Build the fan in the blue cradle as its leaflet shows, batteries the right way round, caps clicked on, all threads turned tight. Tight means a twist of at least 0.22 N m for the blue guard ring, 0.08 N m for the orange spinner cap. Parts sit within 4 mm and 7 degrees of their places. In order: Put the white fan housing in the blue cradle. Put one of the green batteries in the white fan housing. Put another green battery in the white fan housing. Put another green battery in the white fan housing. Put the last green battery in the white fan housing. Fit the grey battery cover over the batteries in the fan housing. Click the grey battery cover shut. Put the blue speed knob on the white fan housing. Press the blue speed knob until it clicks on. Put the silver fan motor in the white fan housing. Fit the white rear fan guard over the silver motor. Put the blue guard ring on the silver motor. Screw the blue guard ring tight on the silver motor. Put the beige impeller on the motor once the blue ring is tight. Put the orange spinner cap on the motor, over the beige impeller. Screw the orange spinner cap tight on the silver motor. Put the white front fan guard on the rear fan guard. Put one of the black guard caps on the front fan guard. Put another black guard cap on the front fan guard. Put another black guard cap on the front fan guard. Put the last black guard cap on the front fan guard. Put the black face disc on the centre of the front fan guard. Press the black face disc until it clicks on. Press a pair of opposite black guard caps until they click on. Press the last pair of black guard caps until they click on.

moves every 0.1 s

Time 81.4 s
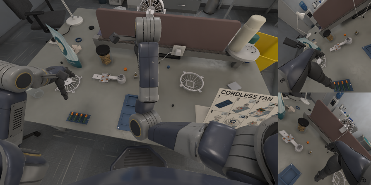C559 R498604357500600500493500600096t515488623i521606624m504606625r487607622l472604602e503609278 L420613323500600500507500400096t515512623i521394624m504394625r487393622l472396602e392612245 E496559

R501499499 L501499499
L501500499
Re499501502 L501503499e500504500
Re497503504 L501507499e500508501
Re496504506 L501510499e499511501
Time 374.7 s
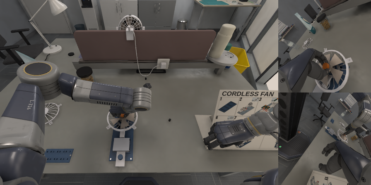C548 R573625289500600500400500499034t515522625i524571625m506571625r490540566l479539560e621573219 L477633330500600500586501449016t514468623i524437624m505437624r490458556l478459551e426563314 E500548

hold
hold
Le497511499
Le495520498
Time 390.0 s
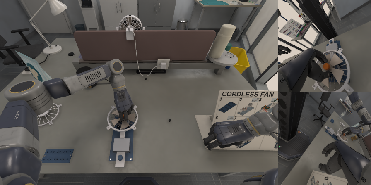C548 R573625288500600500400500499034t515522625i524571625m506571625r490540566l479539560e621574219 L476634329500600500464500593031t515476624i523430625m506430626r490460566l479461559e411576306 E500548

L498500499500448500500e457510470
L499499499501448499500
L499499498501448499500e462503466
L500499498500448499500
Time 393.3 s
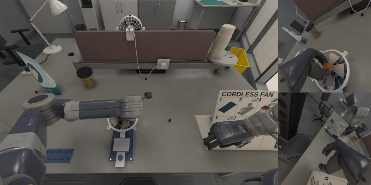C548 R573625289500600500400500499034t515522625i524571625m506571625r490540566l479539560e621574219 L476635329499600500563500422018t515470624i524436625m506438625r490460564l479461558e416588305 E500548

Lt501488497r500500497
L499499500501509499500t501488496i499507498r500500497l501499497e492483502
L499499500501521499500e480475499
L498499499500534500500r500500497l500500498e469474491
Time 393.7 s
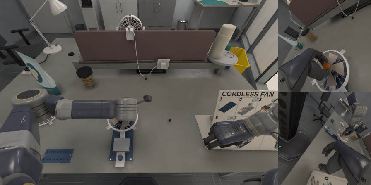C548 R573625289500600500400500499034t515522625i524571625m506571625r490540566l479539560e621574219 L476634329500600501550501414017t516469623i524436625m506438625r490460561l479461555e412583305 E500548

L499499499499544500500t500488497r500499497l500500498
L499499499500550500500t500487496i499508498m500507497l500500498
L499499498500552499500t500486496r500499498l500499498
L498499498500551499500r500499498
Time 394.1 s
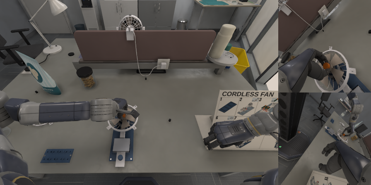C548 R573625289500600500400500499034t515522625i524571625m506571625r490540566l479539560e621574219 L476635329499600499472499404017t516469624i524436625m506438625r490459558l479460552e394573295 E500548

L499499499500548499500l500499499e472468474
L499499499500542499500
L499499499500534499500r500499499l500499499e495462494
L500499500500529499500
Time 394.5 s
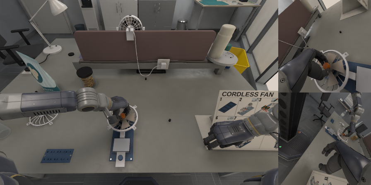C548 R573625289500600500400500499034t515522625i524571625m506571625r490540566l479539560e621574219 L476635329499600500423499436017t516469624i524436625m506438624r490458557l478459551e386559287 E500548

L499499501500527499500
L499499501500527499500
L499499500501528500500e499522500
L500499499500529500500
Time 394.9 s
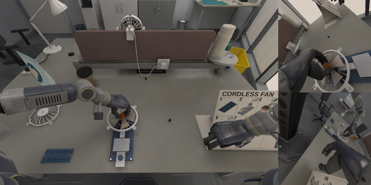C548 R573625289500600500400500499034t515522625i524571625m506571625r490540566l479539560e621573219 L476634329499600500404500472017t516469624i524436625m506438624r490458556l478459551e386558288 E500548

L500499499500530499500e504529505
L500499499500538499500
L500499499500547500500e523522523
L500500499500551500500
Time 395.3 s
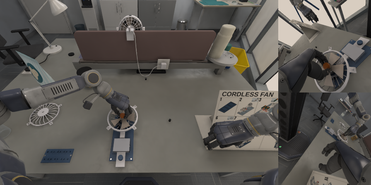C548 R573625289500600500400500499034t515522625i524571625m506571625r490540566l479539560e621574219 L476635329501600500405501532017t516469624i524436625m506438624r490458556l478459551e391570293 E500548

L501499500501552500500e538504533
L500500499501553501500
L500500499501553501500e545494530
L500500499500552501500
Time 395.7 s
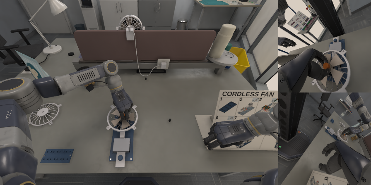C548 R573625288500600500400500499034t515522625i524571625m506571625r490540566l479539560e621574219 L476634329501600500447501585017t516469624i524436625m506438624r490458556l478459551e408571306 E500548

L500499500500551501500e545493521
L500499500501542501500
L499499500501531501500
L498499500501518501500
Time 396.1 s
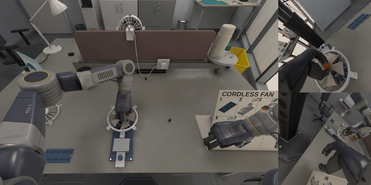C548 R573625288500600500400500499034t515522625i524571625m506571625r490540566l479539560e621574219 L476634329500600499510501599017t516469624i524436625m506438625r490458556l478459551e423569312 E500548

hold
L499500499
Le502497501
hold
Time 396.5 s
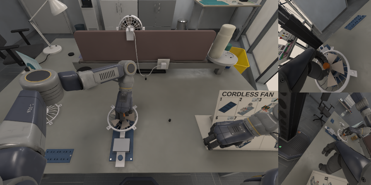C548 R573625288500600500400500499034t515522625i524571625m506571625r490540566l479539560e621574219 L476635329500600499513501599017t516469624i524436625m506438625r490458556l478459551e424569313 E500548

hold
Lt500489497i499507498m500505498r499499499
Lt500496499i499502499m500502499r500499500
Lt500501500i500499500m500499500r500501500
